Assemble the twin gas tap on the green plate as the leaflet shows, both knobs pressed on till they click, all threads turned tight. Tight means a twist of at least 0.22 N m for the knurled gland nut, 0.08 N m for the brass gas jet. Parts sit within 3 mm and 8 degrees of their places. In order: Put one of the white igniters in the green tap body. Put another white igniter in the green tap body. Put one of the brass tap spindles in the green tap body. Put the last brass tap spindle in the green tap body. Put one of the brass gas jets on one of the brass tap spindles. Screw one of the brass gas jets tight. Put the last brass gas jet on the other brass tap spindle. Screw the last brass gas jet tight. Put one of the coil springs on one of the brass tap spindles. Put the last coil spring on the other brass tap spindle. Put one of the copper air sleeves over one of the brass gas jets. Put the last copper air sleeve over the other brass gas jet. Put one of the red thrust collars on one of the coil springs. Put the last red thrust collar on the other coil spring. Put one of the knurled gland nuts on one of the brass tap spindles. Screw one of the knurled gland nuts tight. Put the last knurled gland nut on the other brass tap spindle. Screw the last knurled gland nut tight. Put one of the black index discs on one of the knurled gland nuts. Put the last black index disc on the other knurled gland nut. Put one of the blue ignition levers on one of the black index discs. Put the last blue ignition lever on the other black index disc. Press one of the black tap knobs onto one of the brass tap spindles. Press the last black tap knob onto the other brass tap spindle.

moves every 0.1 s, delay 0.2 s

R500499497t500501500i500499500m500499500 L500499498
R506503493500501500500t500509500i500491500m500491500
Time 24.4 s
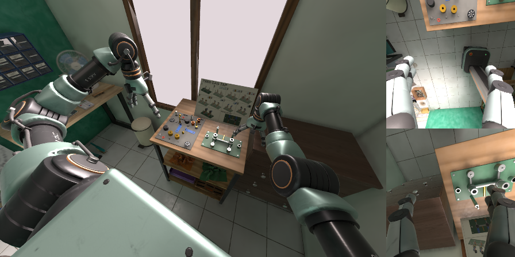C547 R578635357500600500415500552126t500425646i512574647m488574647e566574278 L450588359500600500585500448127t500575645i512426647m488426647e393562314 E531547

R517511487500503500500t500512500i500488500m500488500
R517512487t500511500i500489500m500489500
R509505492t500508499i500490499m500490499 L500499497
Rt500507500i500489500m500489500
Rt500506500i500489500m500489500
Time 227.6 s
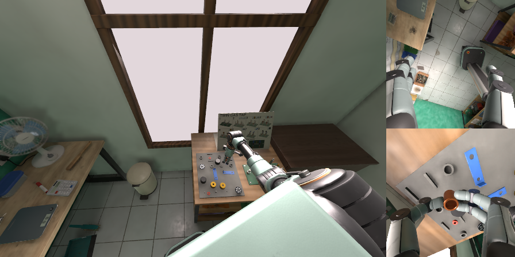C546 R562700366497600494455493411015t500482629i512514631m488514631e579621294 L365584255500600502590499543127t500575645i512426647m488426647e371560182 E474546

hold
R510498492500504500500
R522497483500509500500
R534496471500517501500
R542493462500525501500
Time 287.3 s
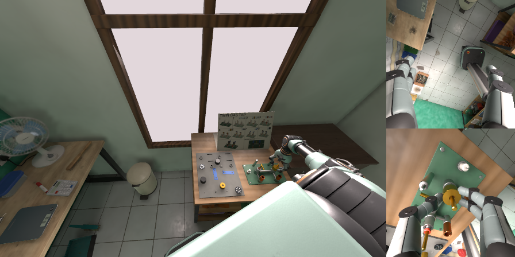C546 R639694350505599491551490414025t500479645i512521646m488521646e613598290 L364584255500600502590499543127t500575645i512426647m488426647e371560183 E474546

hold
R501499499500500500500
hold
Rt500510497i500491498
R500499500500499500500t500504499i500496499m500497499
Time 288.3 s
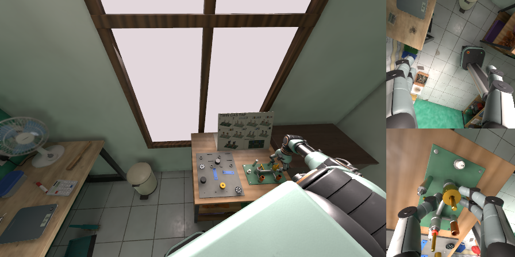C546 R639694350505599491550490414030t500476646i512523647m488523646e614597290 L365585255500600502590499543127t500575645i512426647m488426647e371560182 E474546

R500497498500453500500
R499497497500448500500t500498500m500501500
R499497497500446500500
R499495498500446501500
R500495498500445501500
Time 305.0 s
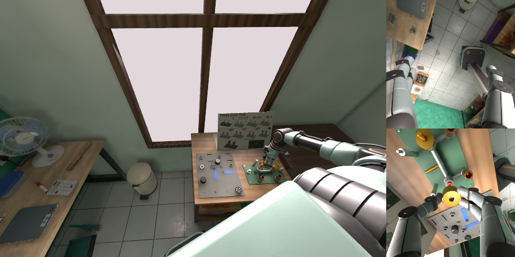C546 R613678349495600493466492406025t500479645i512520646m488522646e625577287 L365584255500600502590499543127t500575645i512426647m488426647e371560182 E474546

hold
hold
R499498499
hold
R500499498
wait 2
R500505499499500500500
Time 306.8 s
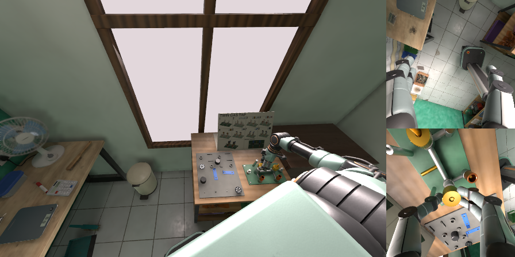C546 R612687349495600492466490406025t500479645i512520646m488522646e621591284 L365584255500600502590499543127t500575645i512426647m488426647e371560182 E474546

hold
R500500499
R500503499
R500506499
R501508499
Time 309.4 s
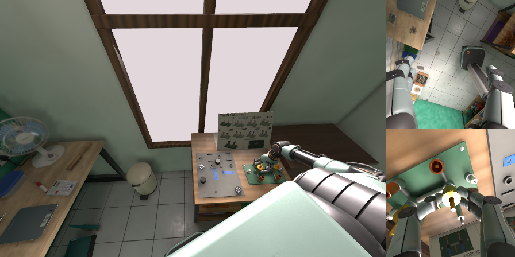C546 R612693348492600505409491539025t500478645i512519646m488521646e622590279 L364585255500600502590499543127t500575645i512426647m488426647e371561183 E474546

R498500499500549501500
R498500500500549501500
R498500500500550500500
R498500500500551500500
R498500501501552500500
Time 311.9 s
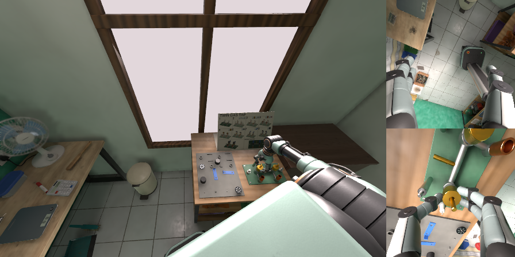C546 R612694349505599491546490412026t500478645i512521646m488523646e614600283 L364584255500600501590499543127t500575645i512426647m488426647e371560182 E474546

R499497498500458500500t500496500i500503500m500504500
R500497498500449500500t500497500m500502500
R500496498500445500500i500502500
R500496498500444500500t500499500i500502500
R500496497500442500500t500499500i500502500
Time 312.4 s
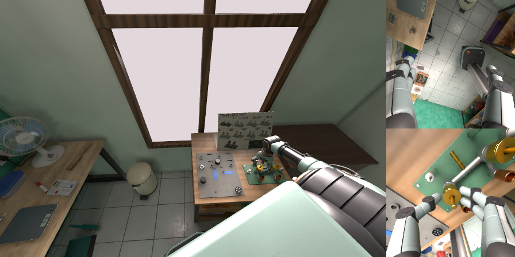C546 R611693349509599495591490459035t500474645i512525647m488526646e617598281 L365584255500600502590499543127t500575645i512426647m488426647e371560183 E474546

R501496497500443500500
R501496498500443501500m500501500
R501496498500445501500
R501496498500445500500
R502497498500447500500t500499500
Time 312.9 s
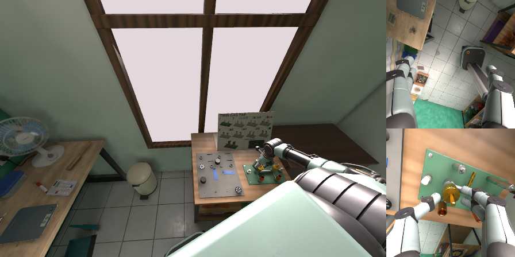C546 R611691348508599506579490561037t500473645i512527647m488527646e623589279 L365584255500600502590499543127t500575645i512426647m488426647e371560183 E474546

R502497499500448500500
R502498499500450500500
R502499499500451500500
R502500499500453500500
R501500499500454500500
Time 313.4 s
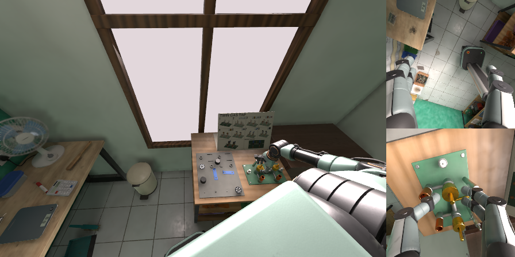C546 R612690348500599510493490599038t500472645i512527647m488527646e626583280 L365584255500600502590499543127t500575645i512426647m488426647e371560183 E474546

R501501500500453500500
R501501500500454500500
R501502500500453500500
R501502500500452500500
R501502500500451500500
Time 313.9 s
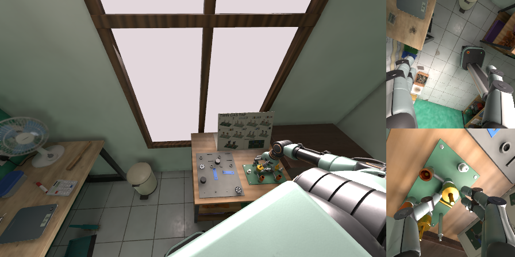C546 R612691348492599506419490558038t500472645i512527647m488527646e624587280 L365584255500600502590499543127t500575645i512426647m488426647e371560183 E474546

R501502500500449500500
R500503500500450500500
R500503501500448500500
R500502501500447500500
R499501500501444500500t500502500i500497500m500498500
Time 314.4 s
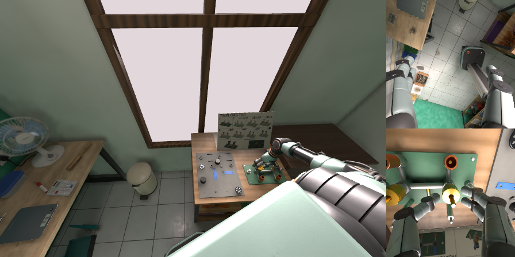C546 R612692348490599498403489478038t500472645i512527647m488527646e620593282 L365584255500600502590499543127t500575645i512426647m488426647e371560183 E474546

R499500500501450499500t500504500i500495500m500495500
R499500499500461499500i500495500
R500499500500477500500t500504500i500495500m500495500
Rt500504500i500494500m500495500
R500499499500501500500t500504500i500499499m500495500
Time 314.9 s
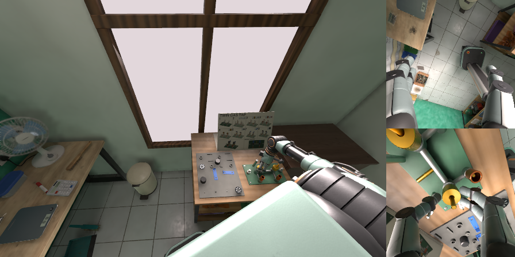C546 R612693349496599490463490408031t500475645i512523647m488523646e616598284 L365584255500600502590499543127t500575645i512426647m488426647e371560182 E474546

R500500499500506500500t500501500i500498499m500499500
R501500499500521500500t500505498i500495498m500496498
R501500499500538500500t500510496i500491497m500493497
R501499498500549500500t500511496i500490497m500492497
R501499498501552500500m500492498
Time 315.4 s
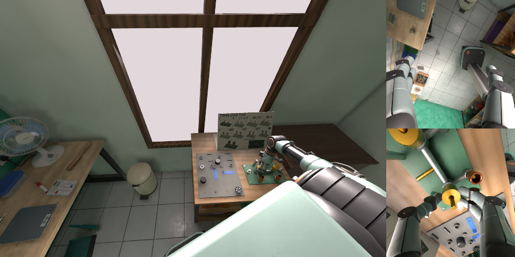C546 R612693349495599491452489413027t500477645i512521647m488521647e616598284 L365584255500600502590499543127t500575645i512426647m488426647e371560182 E474546

R501499498501554500500
R501498498500554500500t500511497m500492498
R500498498500552500500t500512496i500490497m500491497
R500499498500551500500
R500499498500550500500
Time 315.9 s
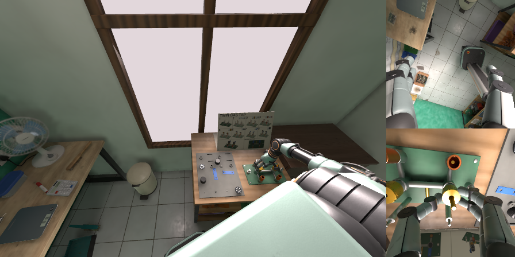C546 R612693348490599499401490490025t500478645i512520646m488520646e620593281 L365584255500600502590499543127t500575645i512426647m488426647e371560183 E474546

R499499498500549500500
R499499498500548500500
R499499498500548501500
R499499498500549501500
R498499498500548500500
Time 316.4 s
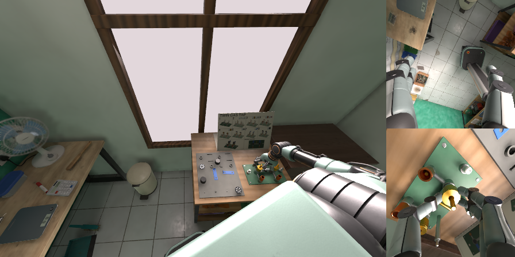C546 R612694348494600508433490574025t500478645i512520646m488520646e623590279 L364584255500600502590499543127t500575645i512426647m488426647e371560183 E474546

R498499499500548500500
R498499499500549500500
R498498499500550500500
R498499500500552500500
R498499500500553500500
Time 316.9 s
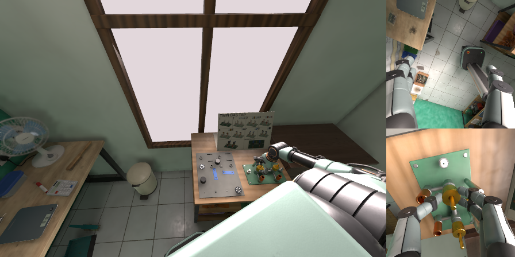C546 R611694348502600510518490598025t500478645i512520646m488520646e623590278 L364584255500600502590499543127t500575645i512426647m488426647e371560183 E474546

R498498500501556500500
R499499501501559500500
R499499501500558500500
R499499501500558500500
R500499501500558500500
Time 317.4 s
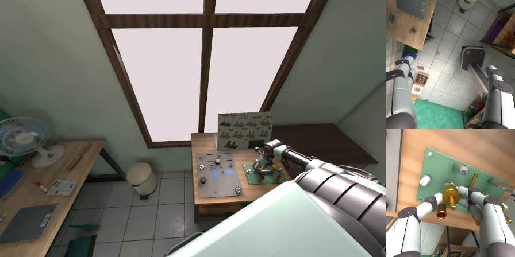C546 R611694348510599504593490535025t500478645i512520646m488520646e619596279 L364584255500600502590499543127t500575645i512426647m488426647e371560183 E474546

R500499501500558500500
R500499501500558500500
R500499501500550500500
R500499500500540500500
R500499500501524500500
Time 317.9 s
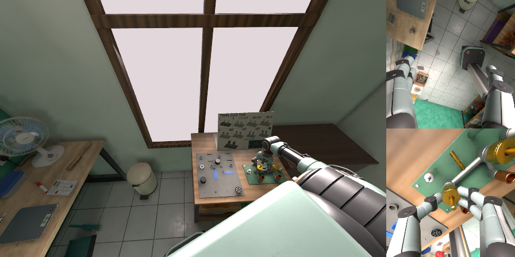C546 R611694349507599492568489427025t500478645i512520646m488520646e614600283 L364584255500600502590499543127t500575645i512426647m488426647e371560183 E474546

hold
hold
R500499500500499500500t500510497i500492498m500492498
R500499500500497500500t500504499i500497499m500497499
R499499500500495500500t500499500i500501500m500501500
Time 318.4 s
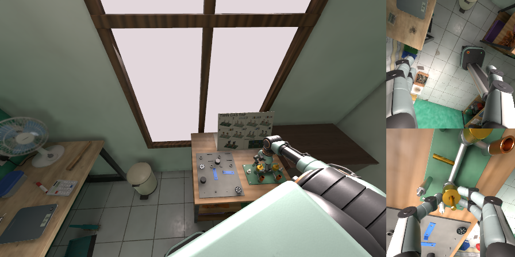C546 R611694349505599491544490411025t500478645i512520646m488520646e614600283 L364584255500600502590499543127t500575645i512426647m488426647e371560183 E474546

R499499500500490500500t500498500i500502500m500502500
R499498499500475501500t500497500i500502500m500503500
R500498498500459501500t500496500i500502500m500503500
R500498498500449500500t500497500
R500497498500446500500
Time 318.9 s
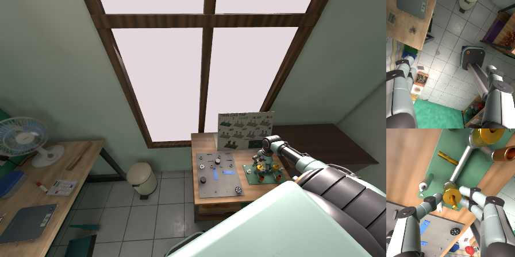C546 R611693349507599492568490427031t500476645i512524647m488524646e615600282 L365585255500600502590499543127t500575645i512426647m488426647e371560183 E474546

R501496498500444500500
R501495497500443500500i500501500m500501500
R500495497500442500500t500499500i500502500
R501495497500443501500m500501500
R501496498500444501500m500501500
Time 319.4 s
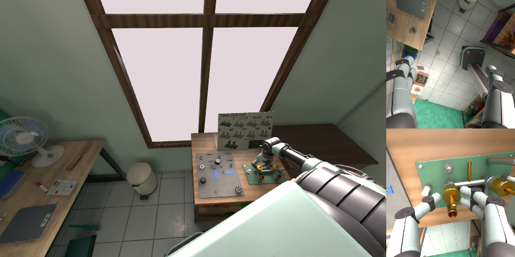C546 R611692348510599502597489522035t500474645i512525647m488526646e620594279 L365584255500600502590499543127t500575645i512426647m488426647e371560182 E474546

R501497498500445500500
R502497498500447500500t500499501
R502497498500449500500
R502498499500451500500
R502499499500451500500
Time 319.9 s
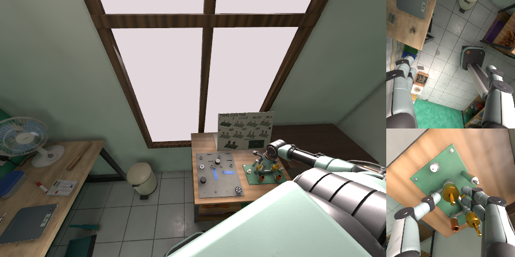C546 R611690348504599510531490595037t500472645i512527647m488527647e625585280 L365585255500600502590499543127t500575645i512426647m488426647e371560183 E474546

R502500499500452500500
R501500500500452500500
R501501500500453500500
R501502500500454500500
R501502500500453500500
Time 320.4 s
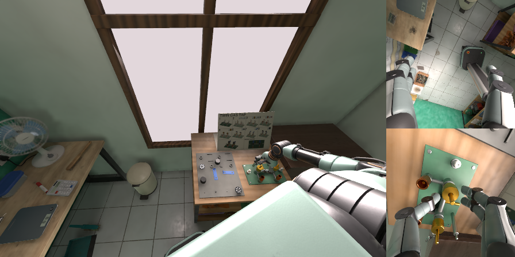C546 R612690348495599509444490582038t500472646i512527647m488527647e625585280 L364584255500600502590499543127t500575645i512426647m488426647e371560183 E474546

R501502500500451500500
R501502500500450500500
R500502500500451500500
R500502501500449500500
R500503500500449500500
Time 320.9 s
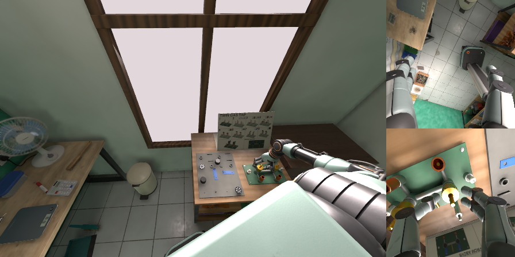C546 R612692348490599501401490507038t500472646i512527647m488527647e621592281 L365584255500600502590499543127t500575645i512426647m488426647e371560183 E474546

R500502500500447500500
R500501500500445500500t500503500i500497500m500498500
R499501500501450500500t500506500i500495500m500495500
R499500500501460500500i500495500
R500499500500477499500t500506500i500495500m500495500
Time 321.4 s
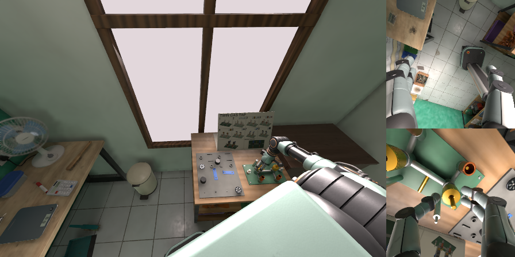C546 R612693349492599492433489427037t500472646i512527647m488527647e617597283 L365584255500600502590499543127t500575645i512426647m488426647e371560182 E474546

Rt500506500i500494500m500495500
R500499499500501500500t500502499i500499499m500499500
R500499499500505500500t500506498i500496499m500497499
R501500499501520500500t500511496i500492497m500493498
R501500498501538500500t500515495i500489497m500490497
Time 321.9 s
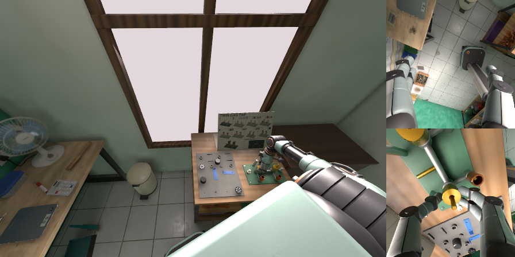C546 R612693349496599490463489408028t500477646i512522647m488522647e615599284 L365584255500600502590499543127t500575645i512426647m488426647e371560182 E474546

R501499498500549500500
R501499497500553501500t500514495i500489497m500490497
R501499497500553500500
R500499497500554500500
R500499497500552500500
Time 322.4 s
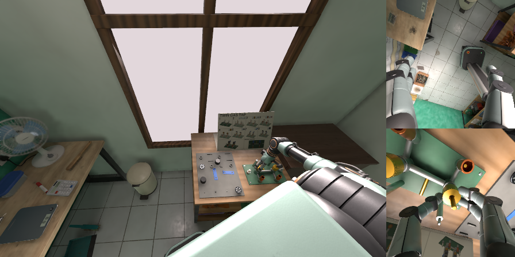C546 R612694349491599496408490461025t500479646i512521647m488521647e619595282 L365584255500600501590499543127t500575645i512426647m488426647e371560182 E474546

R499499497500551500500
R499499498500550501500
R499499498500549501500
R498499498500549500500
R498499498500549500500
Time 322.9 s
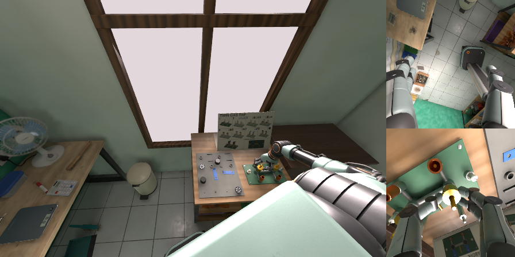C546 R612694348491599505416490553025t500479646i512521647m488521646e622590279 L364584255500600502590499543127t500575645i512426647m488426647e371560182 E474546

R498499499500548500500
R497499499500549500500
R497499499501548500500
R497499500501549500500
R498499500500550500500
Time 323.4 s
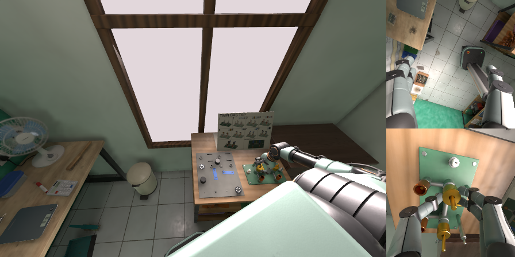C546 R612694348499600509481490598025t500479646i512521647m488521646e623590278 L364584255500600502590499543127t500575645i512426647m488426647e371561183 E474546

R498499500500552500500
R498499501501553500500
R498499501501554500500
R498499502500556500500
R499499502500557500500
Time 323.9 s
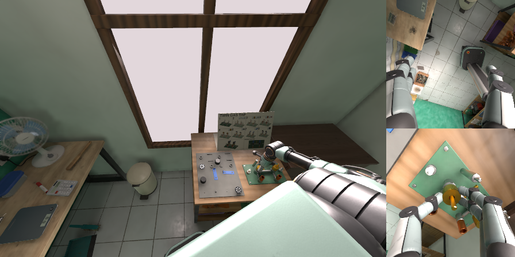C546 R611694348507599507569490572025t500479646i512521647m488521647e621593278 L364585255500600502590499543127t500575645i512426647m488426647e371561183 E474546

R499499502501557500500
R500499502501558500500
R501499502500557500500
R501499502500558500500
R501499501500551500500
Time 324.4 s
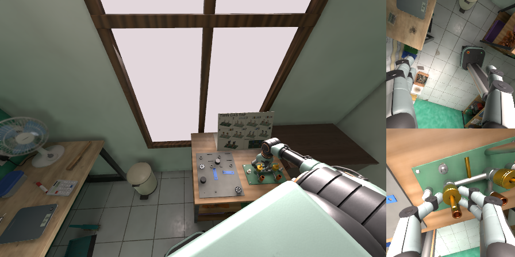C546 R611694349509599496592490463025t500479646i512521647m488521647e616600281 L364585255500600502590499543127t500575645i512426647m488426647e371561183 E474546

R501499501500542500500
R501499500500526500500
R501499500500511500500
hold
hold
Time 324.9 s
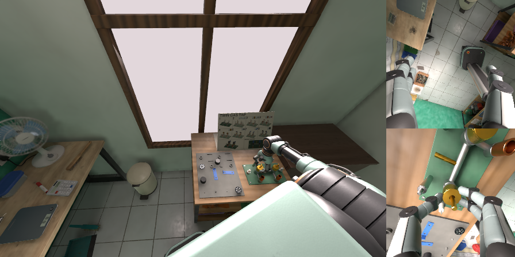C546 R611694349504599491544490411025t500479646i512521647m488521647e614601283 L365584255500600502590499543127t500575645i512426647m488426647e371560183 E474546

R500499500500498500500t500509497i500493498m500493498
R501499500500497500500t500502500i500498500m500498500
R501499500500495500500t500499500i500501500m500501500
R500499499500490500500t500497500i500502500m500502500
R500499499501475500500t500496500i500503500m500503500
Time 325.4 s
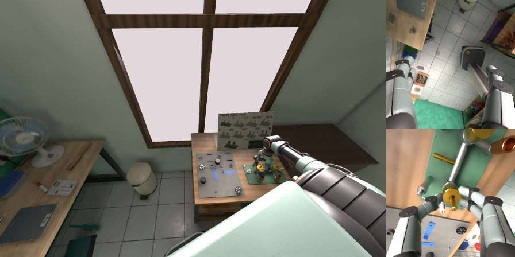C546 R611694349504599490545490411026t500479646i512522647m488522647e614601283 L365584255500600502590499543127t500575645i512426647m488426647e371560183 E474546

R500498498501459500500t500494500i500504500m500505500
R500496498500448500500i500504499m500505499
R499496497500444500500i500502499m500502499
R500495497500443500500
R500495497500443500500
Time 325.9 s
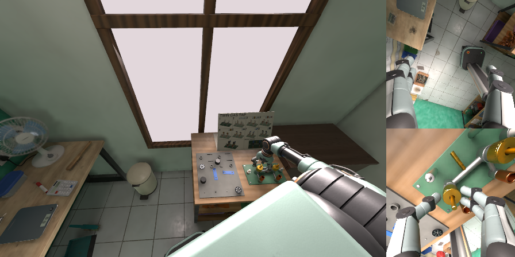C546 R611693349509599496591490461038t500472646i512527647m488527647e617598281 L365584255500600502590499543127t500575645i512426647m488426647e371560182 E474546

R501495498500443500500
R501496498500443500500
R501496498500442500500
R501497498500445500500
R502498498500447500500
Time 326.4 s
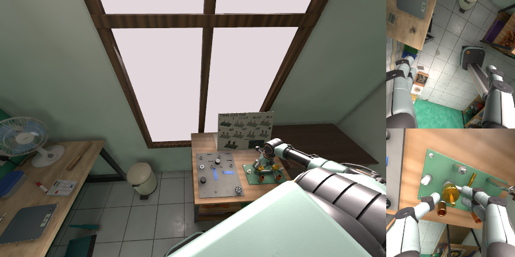C546 R611691348509599506583490554039t500471646i512527646m488527646e622591279 L365584255500600502590499543127t500575645i512426647m488426647e371560183 E474546

R502499498500449500500
R502500499500450500500
R502501499500453500500
R502502499500453500500
R501502499500454500500
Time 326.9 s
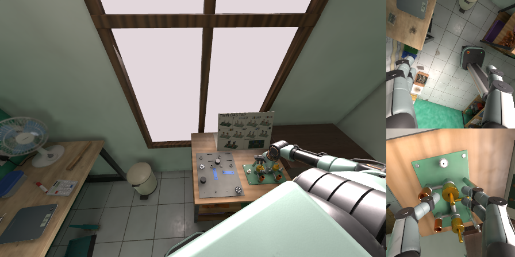C546 R611691348500599511500489599039t500471646i512527646m488527646e625585279 L364584255500600502590499543127t500575645i512426647m488426647e371560183 E474546

R501502500499454500500
R501503500500454500500
R501503500500454500500
R501503500500453500500
R501502500500452500500
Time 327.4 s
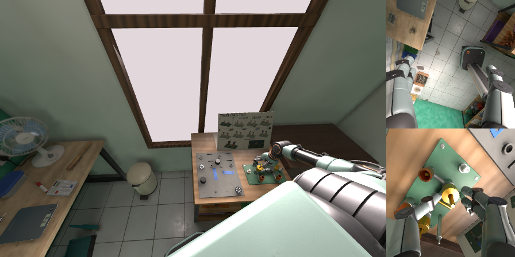C546 R612693348492599506418490557039t500471646i512527646m488527646e623590280 L365584255500600502590499543127t500575645i512426647m488426647e371560183 E474546

R501502500500450500500t500504499i500498500m500498500
R500501500500454500500t500506499i500495500m500496500
R500500500500462500500
R500499500501476500500t500505500i500495500m500496500
Rt500499500i500495500m500496500
